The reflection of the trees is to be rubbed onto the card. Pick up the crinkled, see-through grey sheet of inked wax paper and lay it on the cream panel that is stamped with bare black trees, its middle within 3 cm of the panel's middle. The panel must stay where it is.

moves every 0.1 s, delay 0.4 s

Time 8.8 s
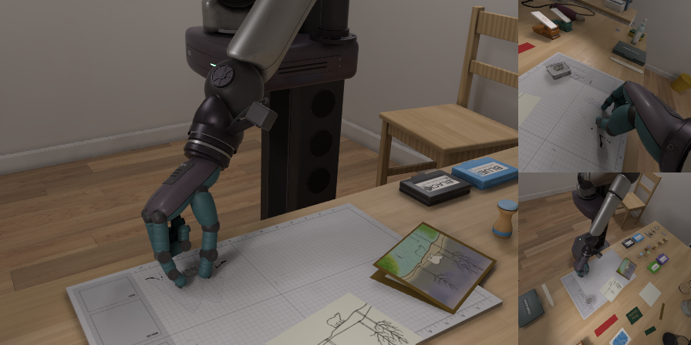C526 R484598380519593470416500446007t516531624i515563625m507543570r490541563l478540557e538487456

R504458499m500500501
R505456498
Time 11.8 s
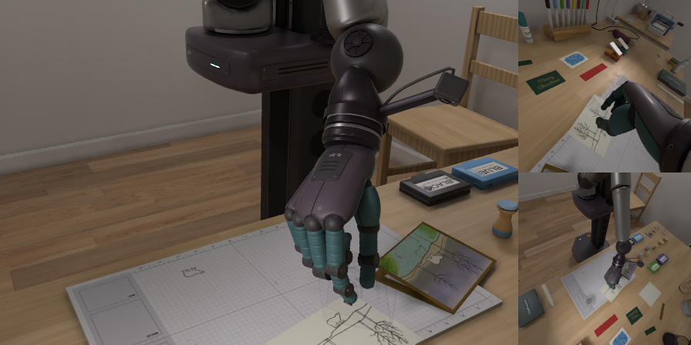C526 R529587355523595480434500425007t515531624i515563625m507543573r490540565l478539559e525479454

hold
hold
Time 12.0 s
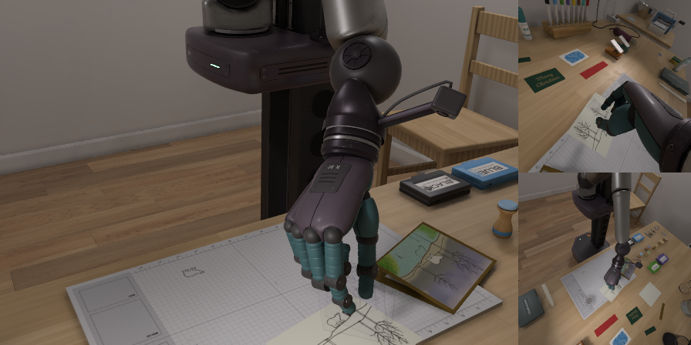C526 R529588355523595480434500425007t515531624i515563625m507543573r490540565l478539559e525480454

hold
Rt500497500i500503500
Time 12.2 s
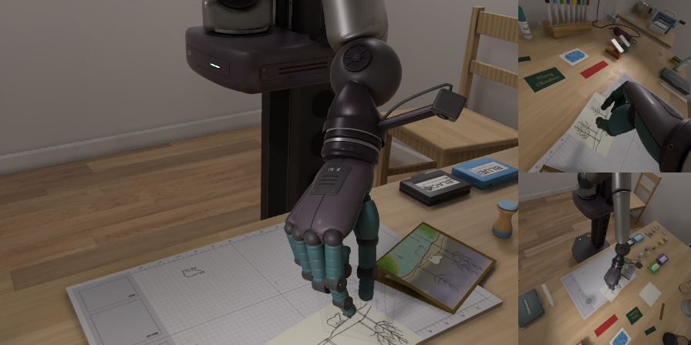C526 R529588355523595480434500425007t515531624i515563625m507543573r490540565l478539559e525480453

Rt500489501i500511501r500500501
Rt500482500i500518500m500500501l501500501
Rt500483500i500517500
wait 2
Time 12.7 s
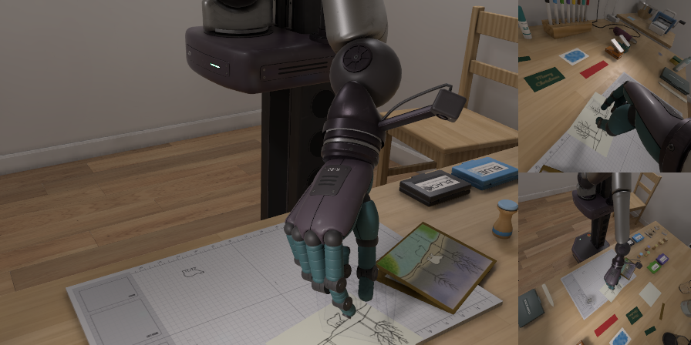C526 R529588355523595480434500425010t515529624i515564625m507543573r490540565l478539559e525480453

hold
Rt500499500
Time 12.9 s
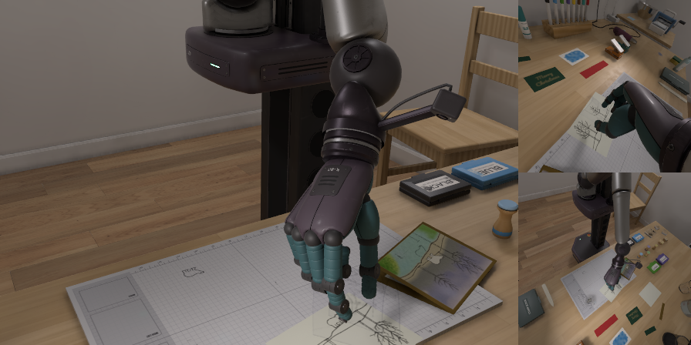C526 R529588355523595480434500425027t515518625i515577626m507543574r490540566l479539559e525480453

R500495501t500487500i500513500
R500489502t500478499i500522498
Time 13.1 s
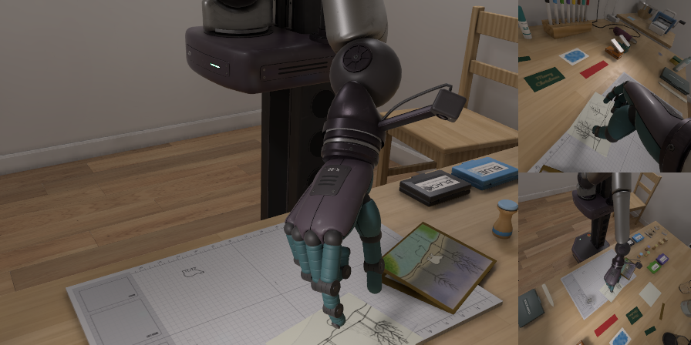C526 R529588355523595480434500425037t515511624i515583626m507543574r490540566l479539560e525480453

R499476505
R498462509
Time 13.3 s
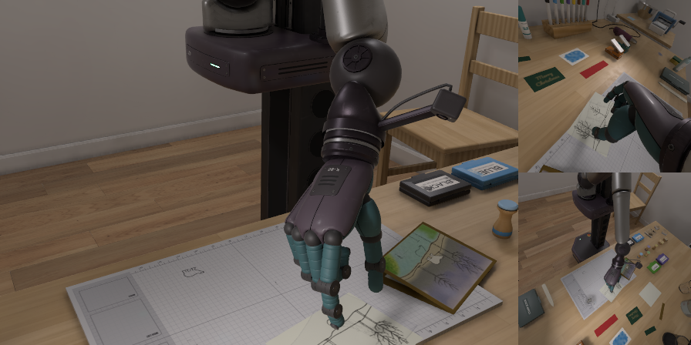C526 R529588355523595480434500425038t515510624i515583626m507543574r490540566l479539560e525480453

R496453518t500497499e487465523
R494450528i500501500e488460531
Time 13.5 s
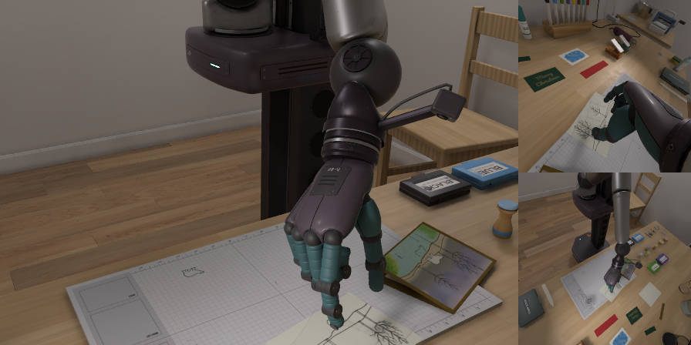C526 R529587355523595480434500425049t515503625i515591626m507543574r490540566l479539560e525479454

R492455536e491461536
R492462540
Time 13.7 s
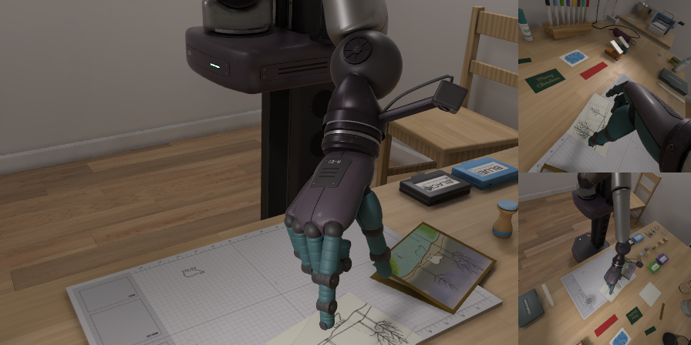C526 R529583356523595480434500425069t515490624i515604624m507543574r490540566l479539560e523475456

R493474536
R494483528
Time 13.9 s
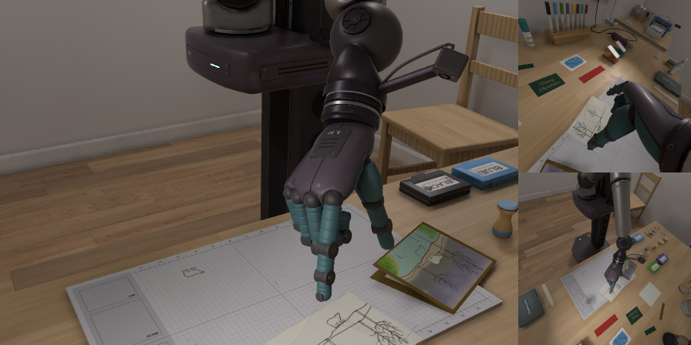C526 R528575359523595479434500425071t515488623i515605624m507543574r490540566l479539560e521468461

R496491517
hold
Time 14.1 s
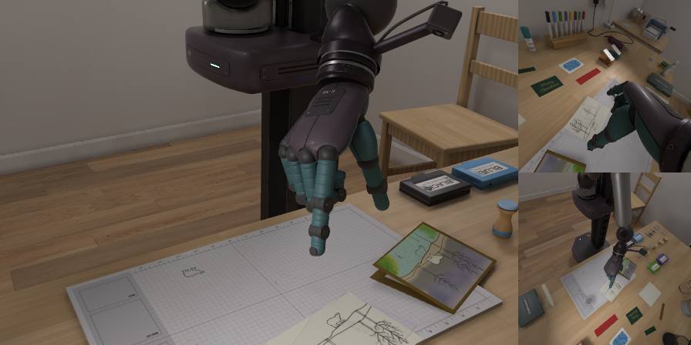C526 R526565367523595479434500425072t515488623i515606624m507543574r490540566l479539560e519461469

hold
hold
